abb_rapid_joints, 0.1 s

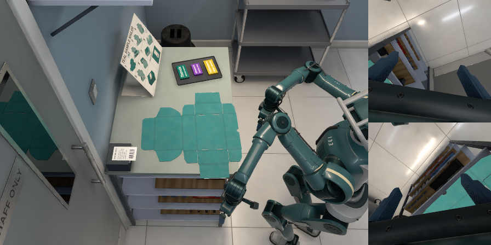R joints 93 14 -79 95 -86 102 -98, 416 1 143, 0 0 -100, 0 100 0, 110. L joints 119 -11 102 112 65 75 86, 317 481 141, 0 0 -100, 0 100 0, 110. Torso joints 347. Base. Camera 171 963 1438, 35 -46 -82, -80 -60 -1
T_ROB_R: MoveAbsJ [92.6,14.3,-78.8,95.5,-86.3,101.6,-98.2], vmax, fine, tool0;
T_ROB_R: g_MoveTo 110.0;
T_ROB_L: MoveAbsJ [119.0,-11.1,101.8,111.7,64.9,75.1,85.7], vmax, fine, tool0;
T_ROB_L: g_MoveTo 110.0;
Set_torso [346.6];
Set_base [0.0,0.0,0.0];

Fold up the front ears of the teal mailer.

Set_base [30.4,-26.4,3.9];
